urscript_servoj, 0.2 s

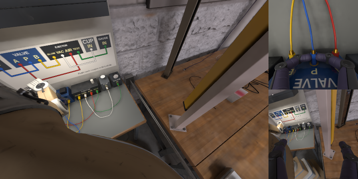R joints 80 117 -38 143 -26 47 -136, 241 -253 544, 45 78 -44, 76 -59 -27, 126, tips 0 -74 146, 0 74 147. L joints 10 30 69 61 19 -93 -127, 135 709 36, 0 0 -100, -80 59 0, 7, tips 0 13 131, 0 -11 131. Torso joints 647. Base. Head 27 51. Camera 80 36 671, 56 29 -78, 45 -89 0
servoj([1.4029, 2.0495, -0.6637, 2.5039, -0.4515, 0.8117, -2.3748]) # right
rq_move(0) # right
set_thumb([0.000, -0.074, 0.146]) # right
set_index([0.000, 0.074, 0.147]) # right
servoj([0.1797, 0.5260, 1.1994, 1.0646, 0.3363, -1.6226, -2.2239]) # left
rq_move(240) # left
set_thumb([0.000, 0.013, 0.131]) # left
set_index([0.000, -0.011, 0.131]) # left
set_torso([0.647])
set_base([0.000, 0.000, 0.0000])
set_head([0.4717, 0.8884])

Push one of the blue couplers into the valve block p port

servoj([0.1834, 0.5303, 1.1976, 1.0541, 0.3345, -1.6181, -2.2225]) # left
rq_move(255) # left
set_thumb([0.000, 0.008, 0.128]) # left
set_index([0.000, -0.003, 0.127]) # left
